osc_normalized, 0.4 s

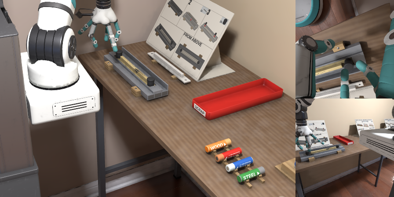R 383 492 976, 0 0 -100, 94 35 0, 57, tips 0 -44 147, 112 -37 130, 19 27 147, -20 27 147, -112 -36 130. Camera -212 -1262 1812, 35 78 -51, 92 -40 2

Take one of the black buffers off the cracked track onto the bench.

[0.361, -0.002, -0.045, -0.005, -0.004, -0.356, 0.56, 0.000, 0.080, -0.029, -0.015, 0.009, 0.012, -0.052, -0.063, -0.029, 0.047, -0.064, -0.029, 0.014, 0.009, 0.012]
